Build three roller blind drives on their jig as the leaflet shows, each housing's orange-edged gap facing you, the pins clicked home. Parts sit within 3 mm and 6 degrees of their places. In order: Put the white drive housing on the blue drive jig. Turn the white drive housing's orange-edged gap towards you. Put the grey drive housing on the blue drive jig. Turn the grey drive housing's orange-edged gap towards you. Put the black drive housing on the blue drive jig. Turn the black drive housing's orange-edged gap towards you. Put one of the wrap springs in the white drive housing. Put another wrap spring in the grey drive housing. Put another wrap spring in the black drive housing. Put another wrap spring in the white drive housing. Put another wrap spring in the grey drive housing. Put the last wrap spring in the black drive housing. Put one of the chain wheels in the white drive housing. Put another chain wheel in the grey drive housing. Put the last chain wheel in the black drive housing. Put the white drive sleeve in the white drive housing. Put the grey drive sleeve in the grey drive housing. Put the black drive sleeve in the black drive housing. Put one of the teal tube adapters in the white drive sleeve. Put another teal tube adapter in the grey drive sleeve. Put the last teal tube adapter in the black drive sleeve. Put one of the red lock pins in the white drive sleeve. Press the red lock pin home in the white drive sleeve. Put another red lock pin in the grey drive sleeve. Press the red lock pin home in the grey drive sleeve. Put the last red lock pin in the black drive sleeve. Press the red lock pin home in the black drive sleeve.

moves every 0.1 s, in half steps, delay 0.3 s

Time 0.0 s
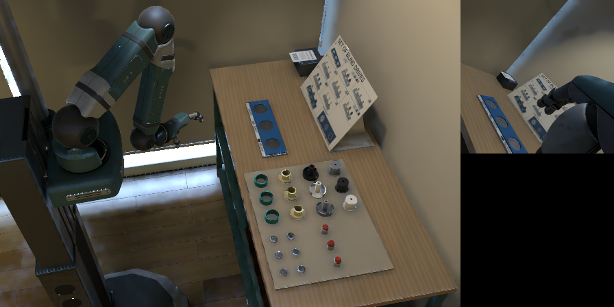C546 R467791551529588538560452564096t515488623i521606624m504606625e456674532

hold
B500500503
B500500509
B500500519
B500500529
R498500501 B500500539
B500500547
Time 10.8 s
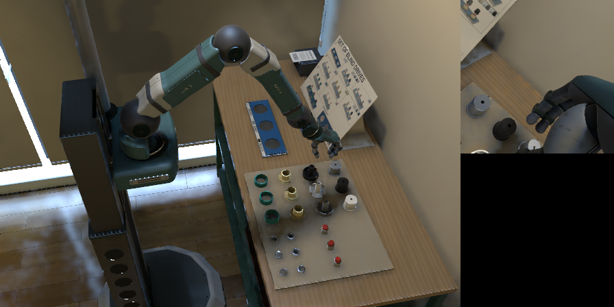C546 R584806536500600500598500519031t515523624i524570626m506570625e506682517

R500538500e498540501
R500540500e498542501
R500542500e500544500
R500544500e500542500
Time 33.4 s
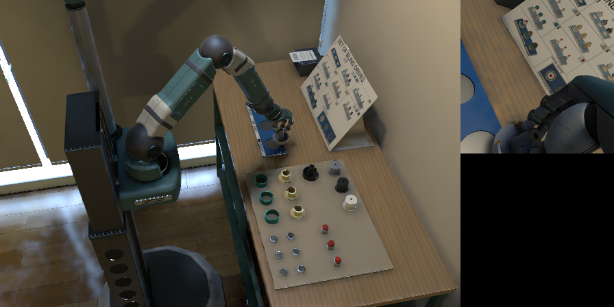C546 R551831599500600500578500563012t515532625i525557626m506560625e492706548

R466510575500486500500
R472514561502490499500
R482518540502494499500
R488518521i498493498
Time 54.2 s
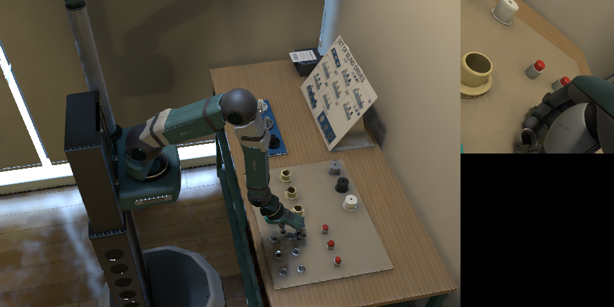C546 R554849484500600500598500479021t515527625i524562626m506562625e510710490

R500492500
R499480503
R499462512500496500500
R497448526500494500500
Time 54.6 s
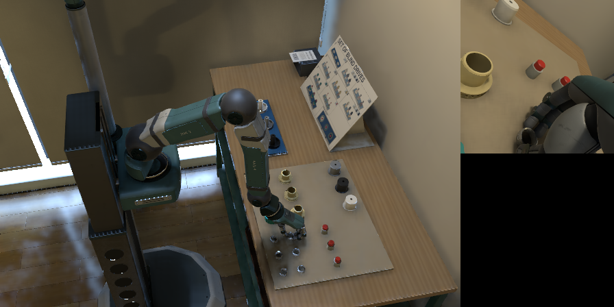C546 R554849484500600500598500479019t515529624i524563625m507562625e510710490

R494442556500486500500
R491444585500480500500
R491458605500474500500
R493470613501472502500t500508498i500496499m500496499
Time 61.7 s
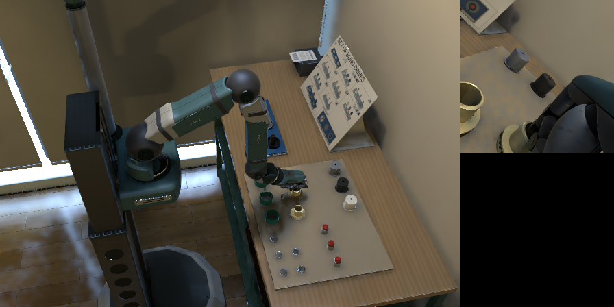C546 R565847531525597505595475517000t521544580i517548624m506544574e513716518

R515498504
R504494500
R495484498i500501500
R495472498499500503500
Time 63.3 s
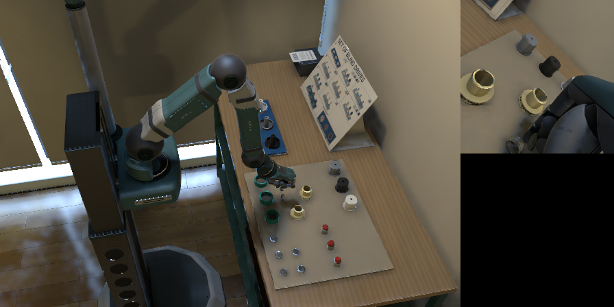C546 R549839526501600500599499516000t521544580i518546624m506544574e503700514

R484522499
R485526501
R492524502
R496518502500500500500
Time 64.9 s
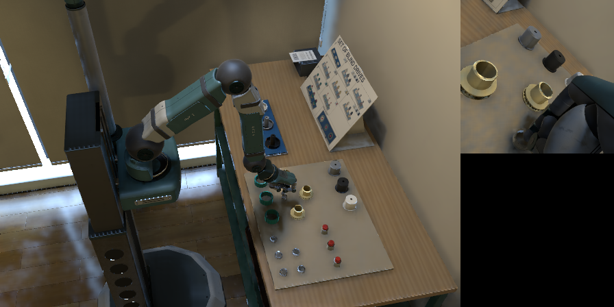C546 R551844525500600500599500515000t521544580i518548624m506544574e507705515

R512500496
R513502498500502500500
R513504498
R513506498
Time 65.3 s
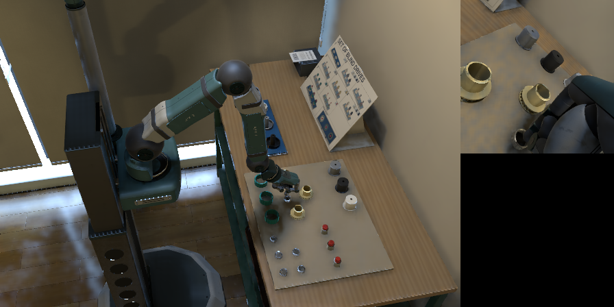C546 R554844525500600500599500515000t521544580i518548624m506544574e507705514

R512506496
R512504496
R510504497
R511500499500502500500
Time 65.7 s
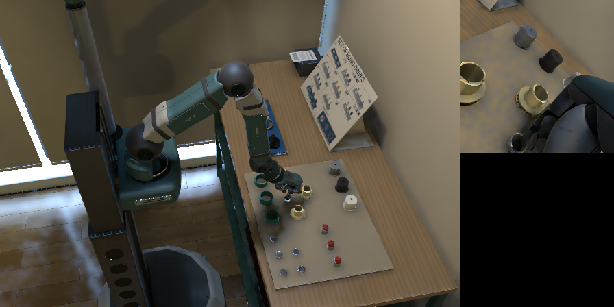C546 R556845524500600500599500514000t521544580i518548624m506544574e508707514

R511494499
R506482499
R498474501
R482472504500498500500
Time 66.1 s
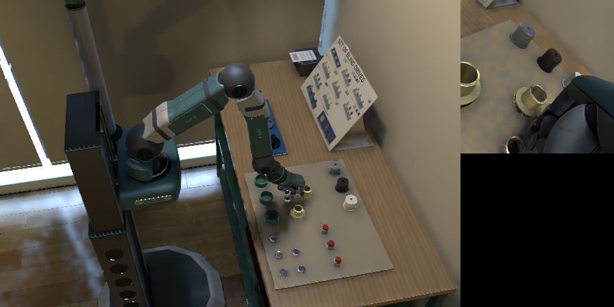C546 R559845524500600500599500513000t521544580i518548624m506544574e509707513

R475476508
R481486507500498500500
hold
hold
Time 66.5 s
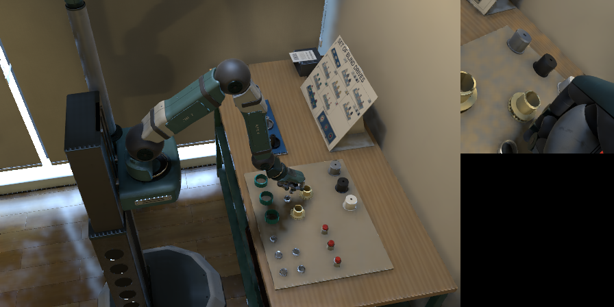C546 R556840525500600500599500514000t521544580i518548624m506544574e505702514

R500500500
Ri499501500
Rt500500508i499509503m500500504
Rt498493528i499524505m499502521
Rt496470542i502543504m499523542
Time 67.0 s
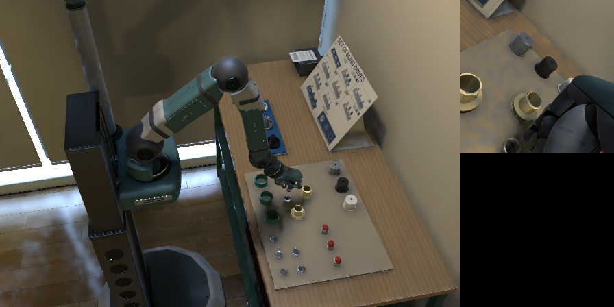C546 R555839525500600500599500514000t521544580i518548624m506544574e504702514

Rt495447533i506548498m500555544
Rt496452515i505531497m501552528
Rt498474501i505519496m501536508
Rt499489498i503511497m501518500
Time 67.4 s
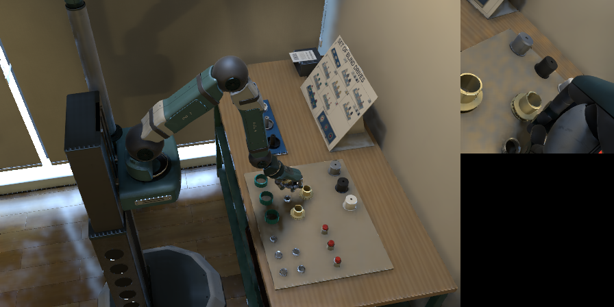C546 R555839525500600500599500514023t518528617i518578629m505554608e504702514

hold
hold
Rt500507502i500494501m500494500
R500498500t500515502i500488501m500488500
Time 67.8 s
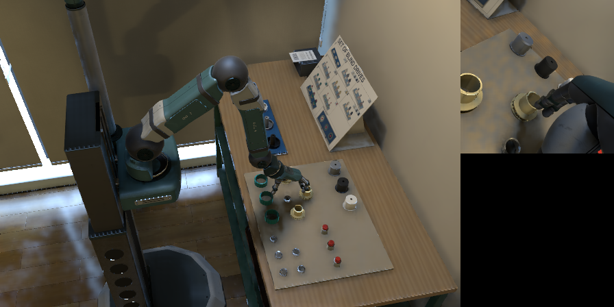C546 R555839525500600500599500514096t515489623i524604625m506604626e504702514

R498496501t500514501i500487501m500489500
Rt500509500i500489500m500489500
Rt500508499i500490500m500489500
Rt500510500i500490500m500488500
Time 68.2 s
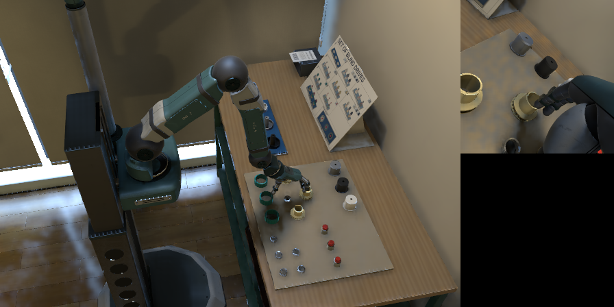C546 R555839525500600500599500514083t515498625i524596626m506597626e504701514

Rt500510500i500490500m500488500
Rt500511500i500489500m500488500
Rt500509500i500495500m500494500
Rt500502500i500495500m500495500
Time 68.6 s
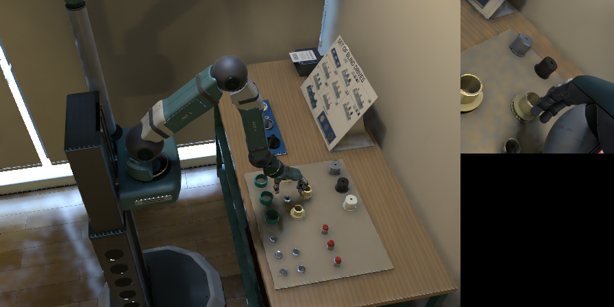C546 R555839525500600500599500514058t515510625i524583626m506584626e504701514

Rt500503500
Rt500502499i500496499m500497499
Ri500499500m500499500
Rt500501500
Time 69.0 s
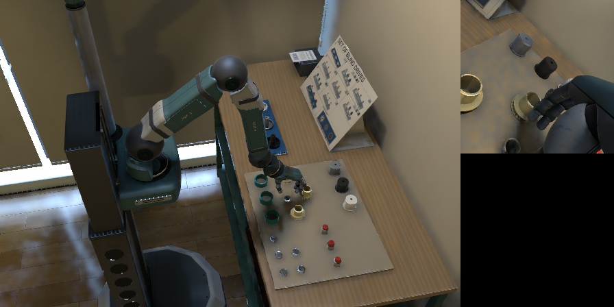C546 R555839525500600500599500514041t515518625i524574626m506574626e504701514

Ri500501500m500501500
hold
R500502500t500504500i500494500m500495500
R500520500t500505500i500495500
R499542498t500505500i500495500m500495500
R501548497t500505500i500494500m500495500
R499538498t500504500m500495500
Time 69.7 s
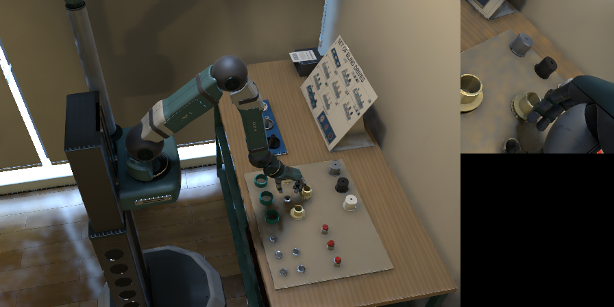C546 R555839525500600500599500514033t515522624i524570626m506571625e505702514

R500526500t500505500i500494500m500495500
R500518500t500505500i500494500m500494500
Rt500502500i500499500m500499500
Rt500504499i499497499m500498499
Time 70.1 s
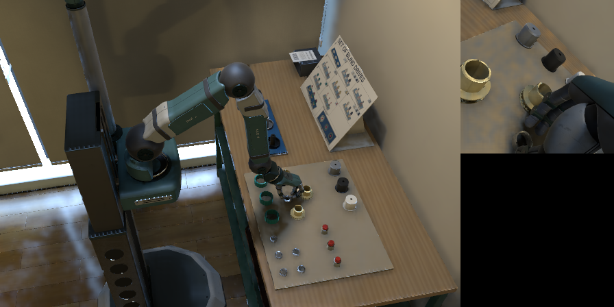C546 R555848525500600500599500514021t515528625i524563626m506564626e510709515

R497504499t500509497i499496498m500497498
Rt501512497i499494498m500495498
Rm500495498
Rt500510497
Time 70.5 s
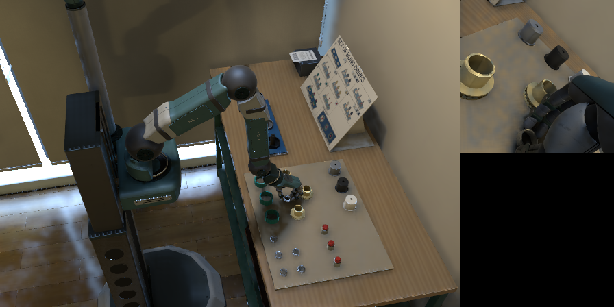C546 R555849525500600500599500514020t515528625i524562626m506563626e511710515

R500494500
R498484501
R497464508500498500500
R495448522500494500500
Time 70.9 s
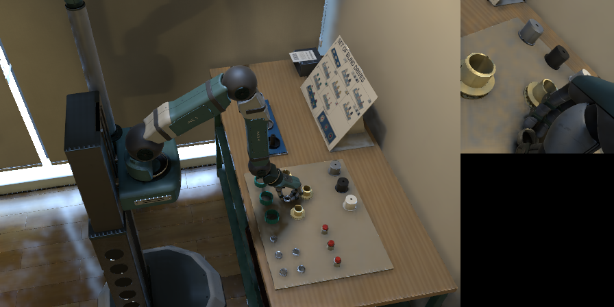C546 R555849525500600500599500514018t515529624i524562626m506563625e510710515

R492442551500488500500
R488446580500480500500
R486456598500476500500
R484468608501474502500
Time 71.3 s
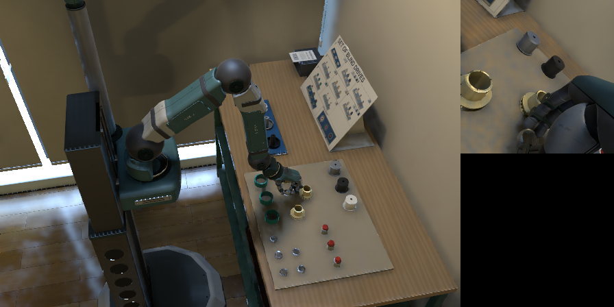C546 R554840530500600500598500519018t515529624i524562626m506563625e504702517

R482476614501474502500
R482484614500474500500
R482488616500474500500t502510498
R482492616501476502500
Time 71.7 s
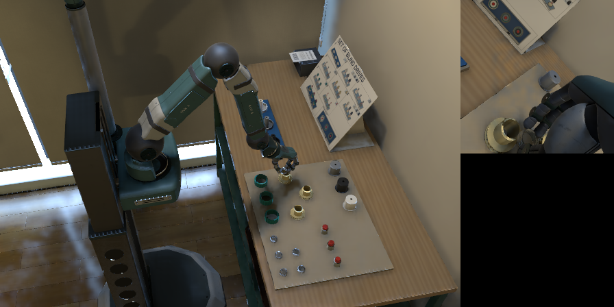C546 R551832551500600500593500536018t515529624i524562626m506563625e497697526

R482494616503478501500
R480496617502478499500
R479498615502478499500
R479500615500478500500
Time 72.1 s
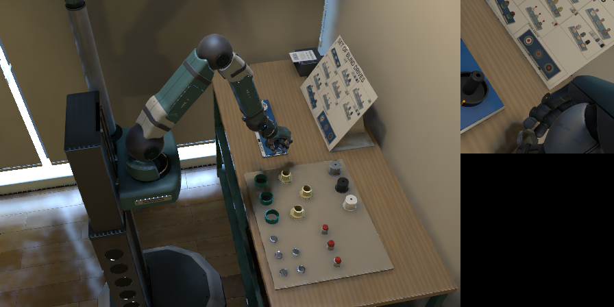C546 R548830574500600500585500552018t516529624i524562626m506563625e493698536

R481500614500480500500
R481500614502480499500
R481500614502482499500
R481502614502482499500
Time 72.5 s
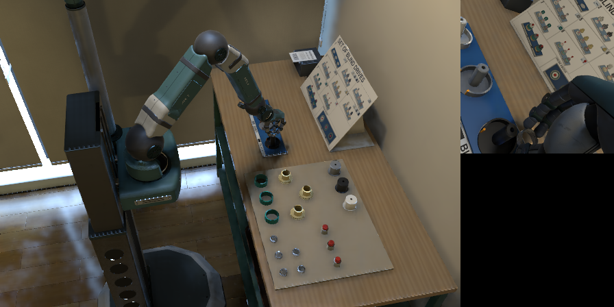C546 R544830597500600499576501565018t516529624i524562626m506563625e490702547

R480502613500484500500
R480504613500484500500
R480504613502486499500
R480506613502486499500
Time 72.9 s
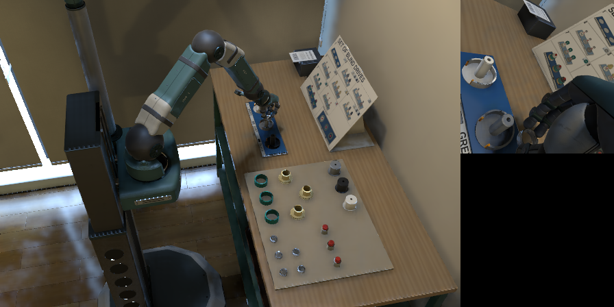C546 R541831621500600499567501574018t516529624i524562626m506563625e487709557

R483510597502488499500
R486512580502490499500
R491512554502494499500
R492512533
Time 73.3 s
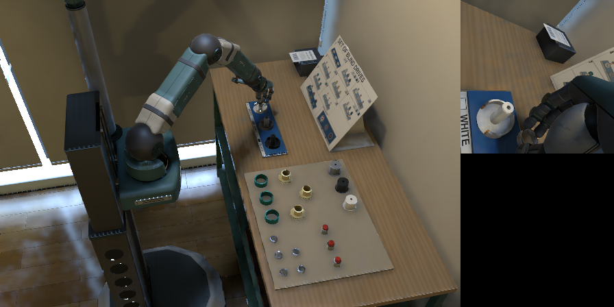C546 R537832643500600499559501581018t516529624i524562626m506563625e485719566

R496510515
R498504505500500500500
hold
hold
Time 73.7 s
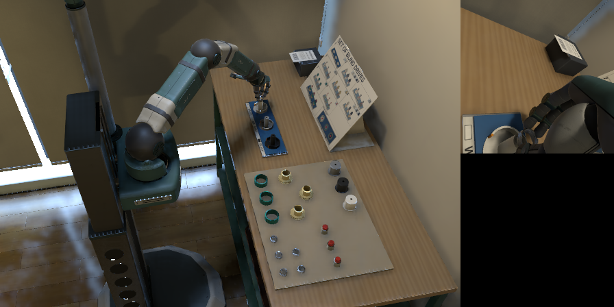C546 R536835651500600500557500582018t516529624i524562626m506563625e484725570

R500506500
R502510499
R502514499
R502518499
